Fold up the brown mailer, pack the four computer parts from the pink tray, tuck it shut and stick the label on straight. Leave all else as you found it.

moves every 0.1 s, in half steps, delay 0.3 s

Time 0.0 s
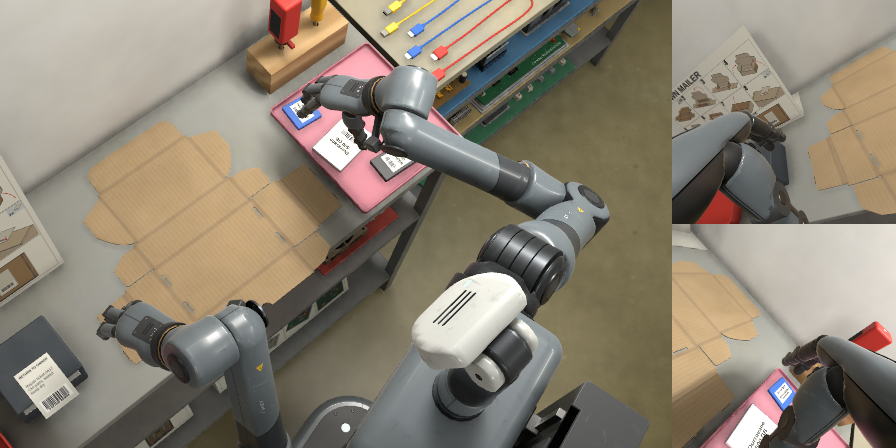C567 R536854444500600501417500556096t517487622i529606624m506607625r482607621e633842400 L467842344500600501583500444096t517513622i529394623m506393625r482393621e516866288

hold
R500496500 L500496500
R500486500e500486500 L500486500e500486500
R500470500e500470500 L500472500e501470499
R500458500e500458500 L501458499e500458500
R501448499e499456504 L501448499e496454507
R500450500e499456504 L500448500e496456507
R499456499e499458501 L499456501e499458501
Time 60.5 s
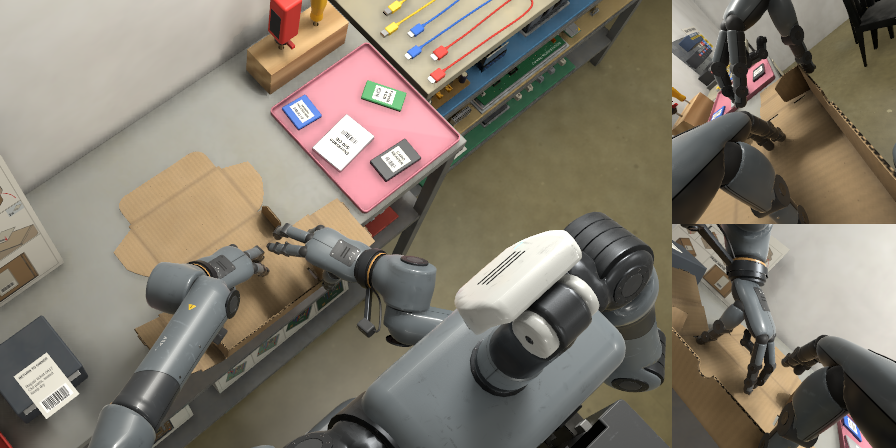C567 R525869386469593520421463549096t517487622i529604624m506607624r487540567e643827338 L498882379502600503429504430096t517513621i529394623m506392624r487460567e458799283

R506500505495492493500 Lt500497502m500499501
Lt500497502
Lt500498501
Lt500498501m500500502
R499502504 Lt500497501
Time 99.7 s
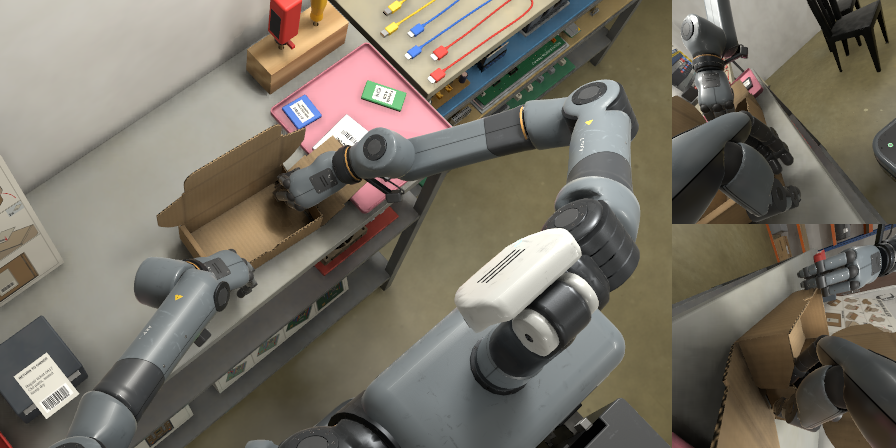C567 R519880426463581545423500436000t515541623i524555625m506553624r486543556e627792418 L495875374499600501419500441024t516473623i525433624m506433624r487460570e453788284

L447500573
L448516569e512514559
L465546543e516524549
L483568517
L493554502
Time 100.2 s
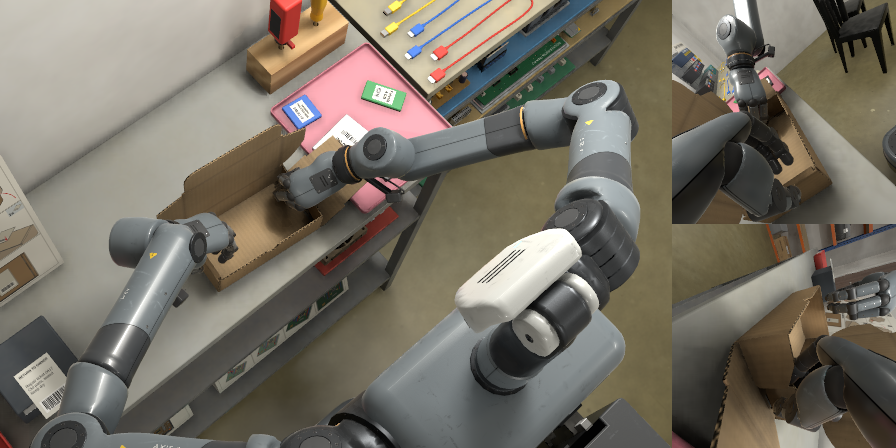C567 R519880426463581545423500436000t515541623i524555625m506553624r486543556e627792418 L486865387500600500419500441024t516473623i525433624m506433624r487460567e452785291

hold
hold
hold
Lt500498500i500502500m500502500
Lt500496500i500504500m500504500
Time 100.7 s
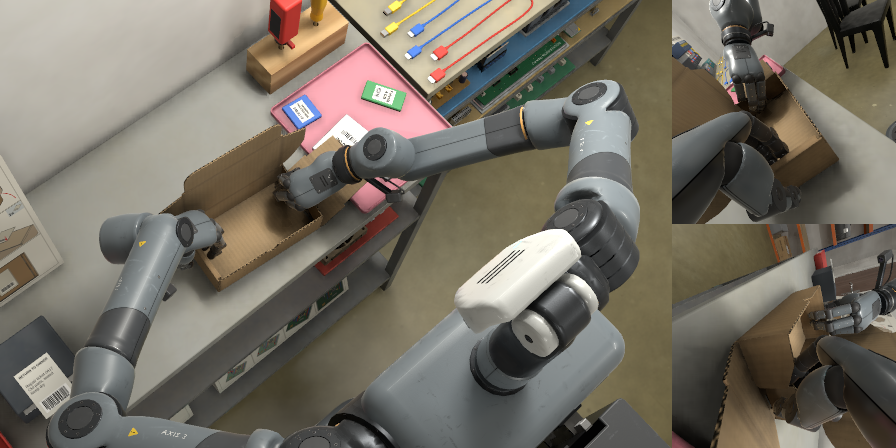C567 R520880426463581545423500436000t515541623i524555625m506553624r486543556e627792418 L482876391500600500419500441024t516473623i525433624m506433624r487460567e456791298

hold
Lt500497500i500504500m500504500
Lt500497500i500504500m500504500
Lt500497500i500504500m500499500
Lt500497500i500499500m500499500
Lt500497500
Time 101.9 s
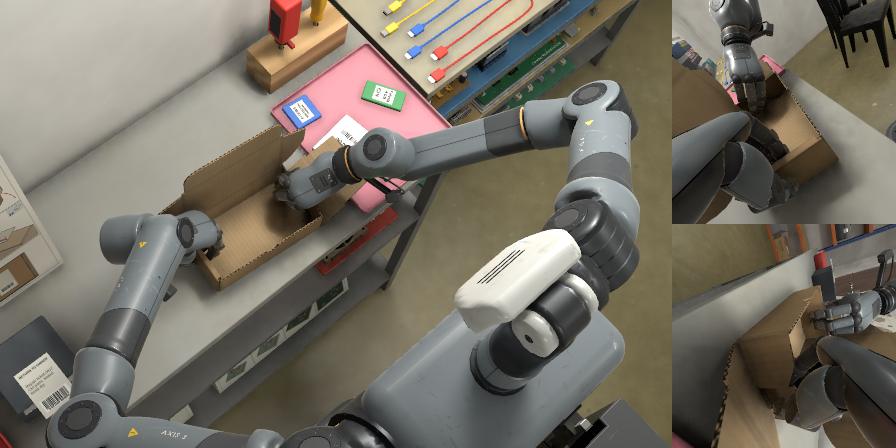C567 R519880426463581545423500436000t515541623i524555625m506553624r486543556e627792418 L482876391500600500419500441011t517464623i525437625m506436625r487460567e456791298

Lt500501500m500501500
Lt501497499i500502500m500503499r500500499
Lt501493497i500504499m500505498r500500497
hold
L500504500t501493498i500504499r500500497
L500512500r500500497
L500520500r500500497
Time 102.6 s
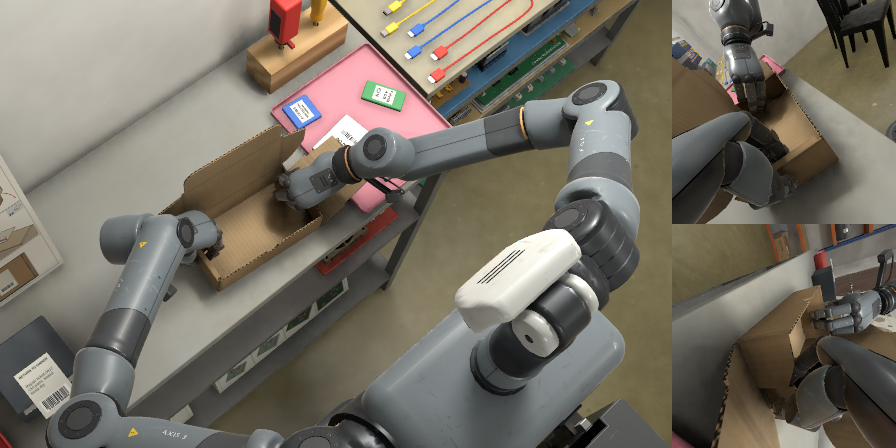C567 R519880426463581545423500436000t515541623i524555625m506553624r486543556e627792418 L482876391500600500419500441007t517461623i525438624m506438624r487460565e456791298

L500528500r500500497
L498530499499498502500r500500497
L498526496497498500500m500502500r500499498
Lr500499498
L497524495r500499498
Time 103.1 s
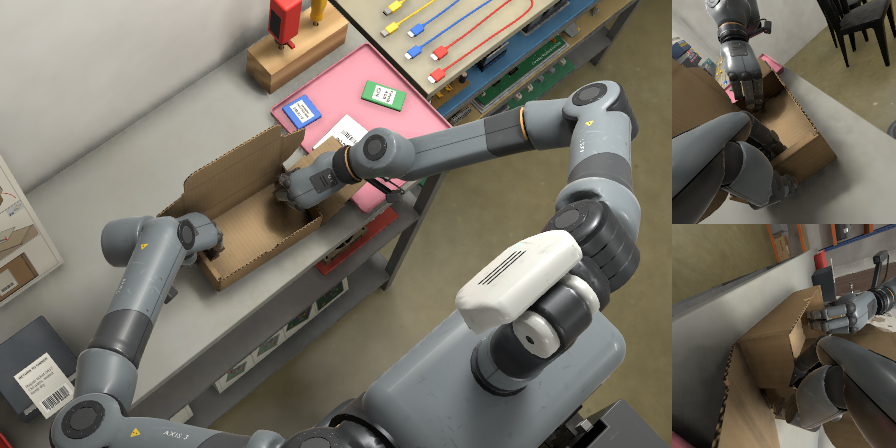C567 R520880426463581545423500436000t515541623i524555625m506553624r486543556e627792418 L482878391500600501419501441006t517462623i525440624m506439623r487460560e456792299

Lr500499499
Lt501493498
Lt500498499i500501500r500501501
L497522495t500501500i500499500m500499500r500501501
Lt500501500i500498500m500498500
Lt500501500i500497500m500497500
Lt500501500i500497500m500497500
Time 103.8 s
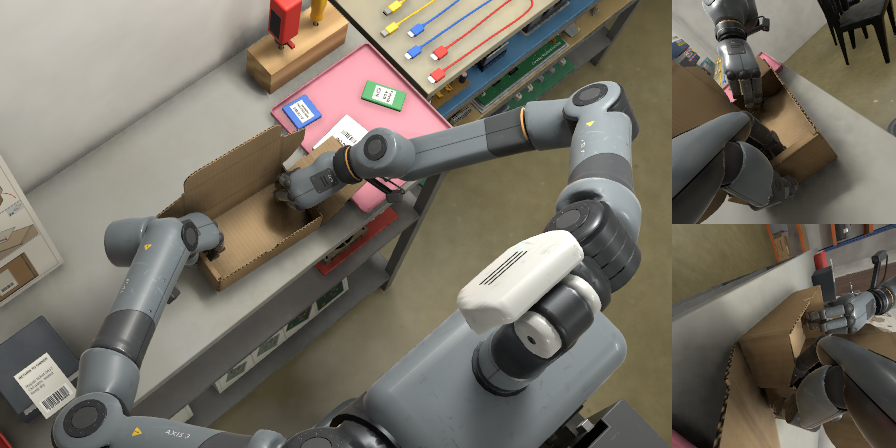C567 R520880426463581545423500436000t514541623i524555625m506553624r486543556e627793418 L483878391499600502419500441007t517464624i525441624m506440624r486457556e457792299

Lt500502500
Li500500501m500500501r500501502
Li500501500m500501500r500501503
hold
hold
Lr500501504
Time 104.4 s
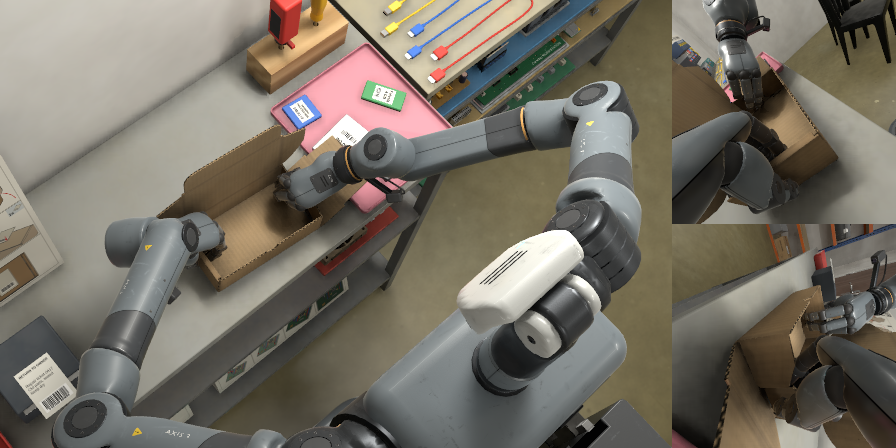C567 R520880426463581545423500436000t514541623i524555625m506553624r486543556e627793418 L483878392499600502419500441014t517467624i525437624m506437624r486457555e457792299

hold
hold
L495522493
Lr500501504
hold
Rt505527487i499487495
Lr500500504
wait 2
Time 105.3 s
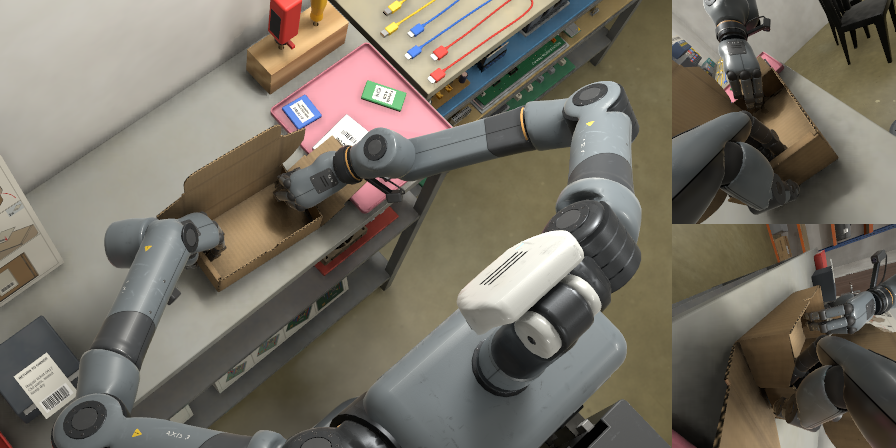C567 R520880426463581545423500436000t514541623i524555625m506553624r486543556e627793418 L483878391499600502419500441013t517468624i525438624m506438624r487458556e457792299

hold
hold
hold
hold
hold
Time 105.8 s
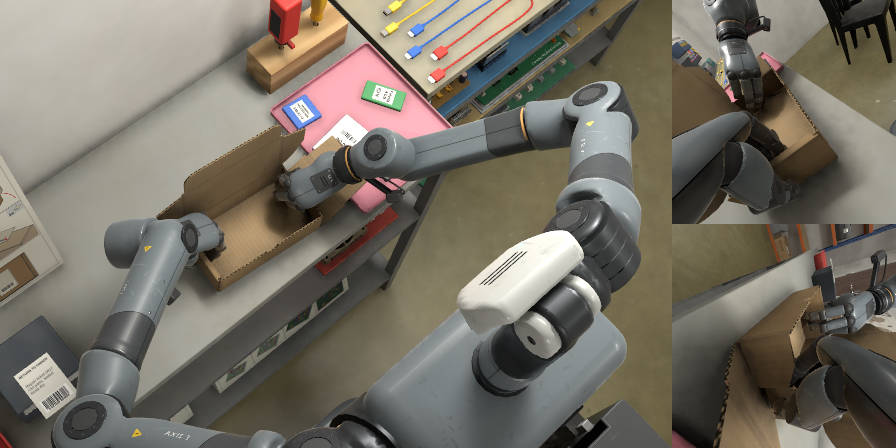C567 R520880426463581545423500436000t514541623i524555625m506553624r486543556e627793418 L483878391499600503419501441013t517468624i525438624m506438624r487458557e457792299

L495514493t500494500i500502501m500503501r500502511
L495506493r500502510
L498502496t500494500i500503501m500504501
L498498499t500494500i500501500m500500499
L498498499t501494498i500504498m500504498
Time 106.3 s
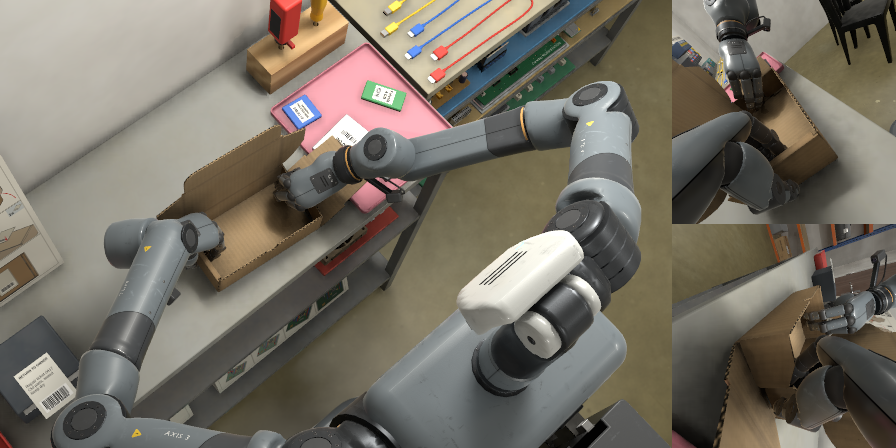C567 R520880426463581545423500436000t514541623i524555625m506553624r486543556e627793418 L482878391499600502419500441012t517467624i525439624m506438624r487459559e456792298

Lt502483493i499510496m500509495r500499499
Lt504474487i499515494m500515493r500500497
Lt504472486i499516494m500515493r500500497
Lr500500497
Lr500500497
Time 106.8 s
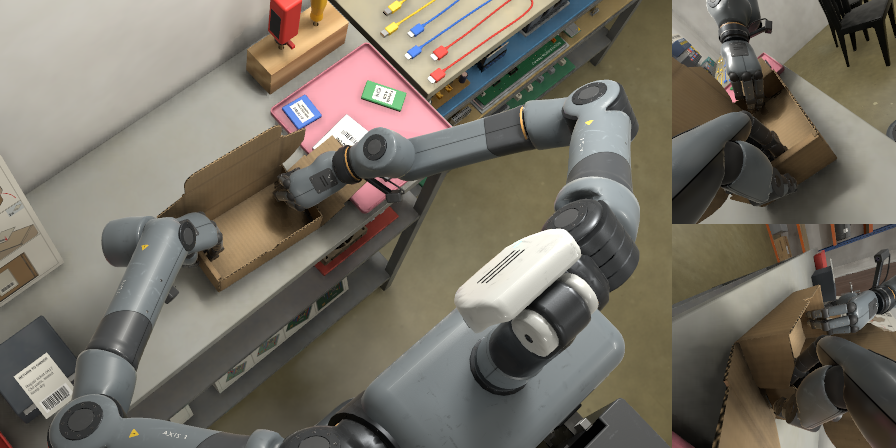C567 R520880426463581545423500436000t514541623i524555625m506553624r486543556e627792418 L482877391500600500420500441005t516461624i525439625m506439625r487460566e456792298

Rt504521491i499490496m500489494 Lr500500497
Rt501507498i500496499m500496498 L497506500r500500497
Rt500499500i500501500m500501500 L497508500
Rt500499500i500501500m500501500 Lr500499497
R502504501t500499500i500502500m500502500
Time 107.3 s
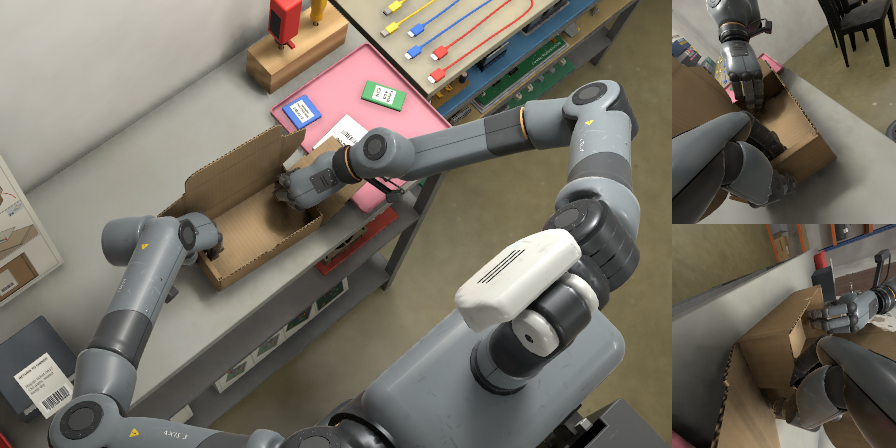C567 R520880426463581545423500436000t514541623i524555625m506553624r486543556e627792418 L482877391500600500420500441004t516460623i525440624m506440624r487459561e456792298

R508482494498504499500t500498500i500503500m500502500 L498506499
R516462488500506500500t501495500i501506500m500506500r500499502 Lt505473487r500499499
R520450486500506500500t502488500i501510500m500511500r500499505 L498506499
R525450487498506499500t502484500i501514499m500515500r500498506
R527450500491506492500t502485500i501513499m500515500r500498506
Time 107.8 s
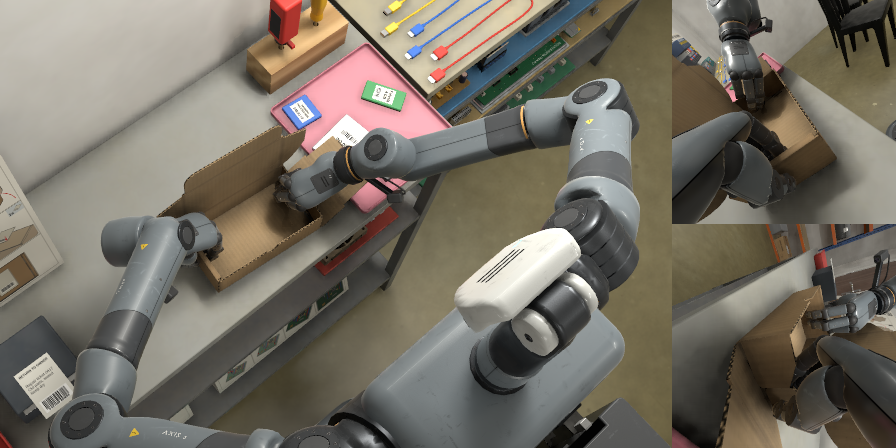C567 R521879425464582545422500437003t514538623i524558625m506556624r486543556e628790418 L482878391500600500420500441003t516460623i525440624m506440624r487458557e456792298

R529450512482504487500i501509500r500499505
R533450523475502483500r500500504
R537452530470500479500
R539458537469500481500
R541466538468498485500
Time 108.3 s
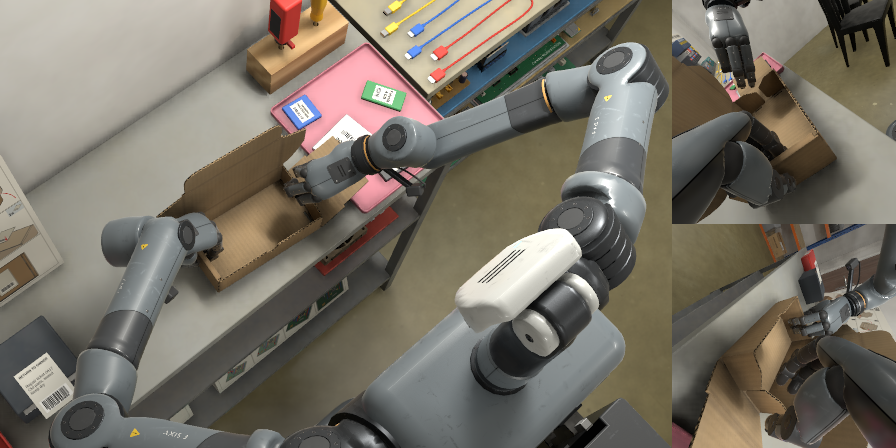C567 R528866424470586541419500441038t517520623i526574624m506574624r487540564e631772422 L482878391500600500420500441003t516460623i525440624m506440624r486458557e456792298

R545484537467496495500
R545498537467496508500
R546506538466496515500
R545506540467496516500
R544508538469496518500
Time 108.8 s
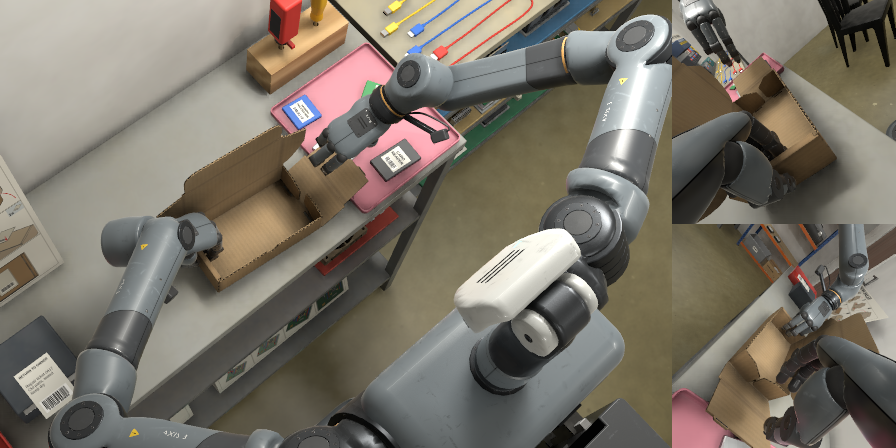C567 R539856431481597515420494441041t517518623i526576625m506576624r487540566e633759422 L482878391500600500420500441003t516460623i525440624m506440624r486458557e456792298

R542512537467496516500
R539522534470496516500
R533538529475496513500
R521568518486498507500
R505586504
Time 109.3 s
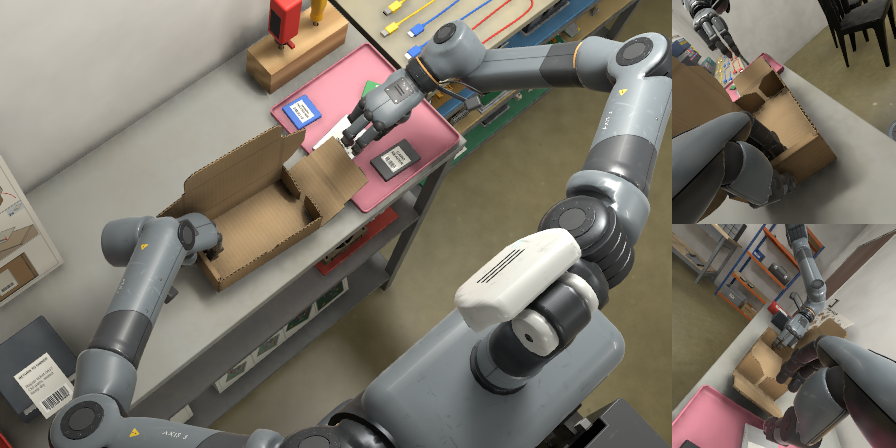C567 R551858440467593484425464444041t517518623i526576625m506576624r487540566e635768421 L482878391500600500420500441004t516460623i525440624m506440624r486458557e456792298

R482560487500500500500e470540501
R464520474497500503500e483510501
R458490472492502512500
R463480473486500519500
R460478470484500521500
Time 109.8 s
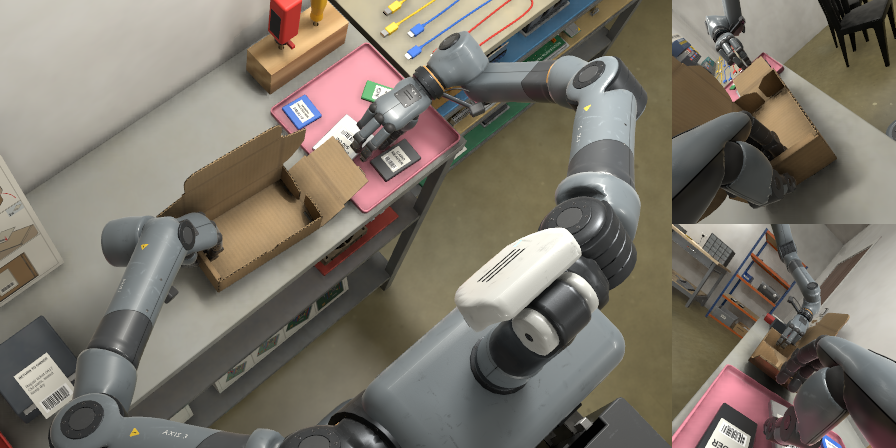C567 R555873443461588472429452448041t517518623i526576625m506576624r487540566e626783422 L482878391500600500420500441003t516460623i525441624m506440624r486458557e456792298

R458482469487500518500m500504502
R457486467490500515500
R454492468491500511500
R452498466493498508500
R454500468496498505500
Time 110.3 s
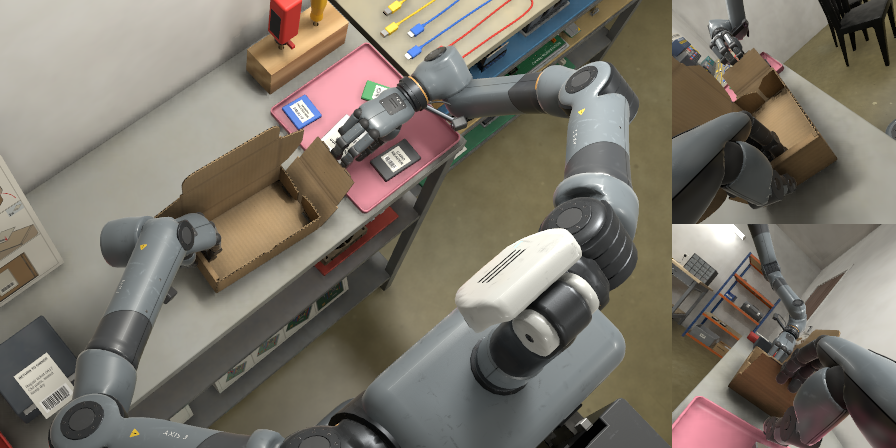C567 R544867435448577463438436455041t517518623i526576625m506576624r487540566e624786421 L482878390500600500420500441004t516461623i525441624m506441624r486458557e456792298

R457506467m500499500
R457512467501500498500 Lt506472487m500513495
R460516473506502490500
R464516477513500482500
R473514482518500476500
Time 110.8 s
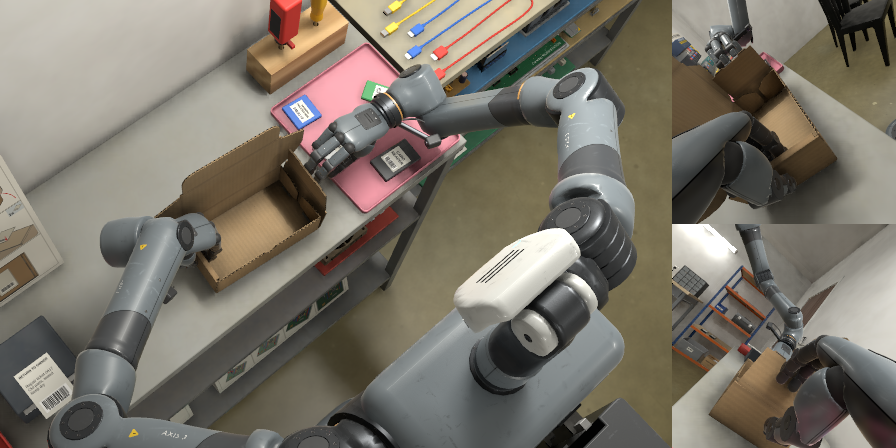C567 R532866426443571458443430458041t517518623i526576625m506577625r487540566e621790421 L482878390500600500420500441003t516461623i525441624m506441624r486458557e456792298

R481510486519500472500
R485508490521500470500
R490508494522500469500
R491508495522500469500e477452517
R493506496522500472500m500502500
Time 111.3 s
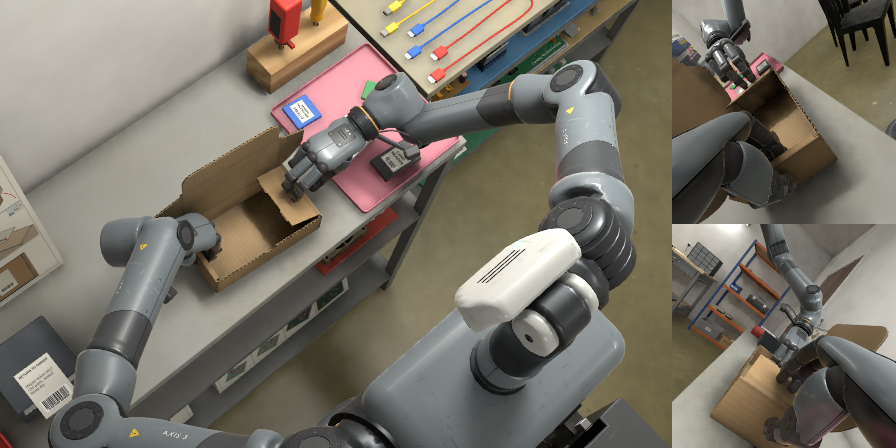C567 R524870421456584468432446451040t517518623i526576625m506574624r487540566e619786423 L482878390500600500420500441004t516461623i525441624m506441624r486458557e456792298

R493506496522500472500
R494508498521500470500
R494508498521500470500
R494508498519500472500m500500501
R497508500513500482500
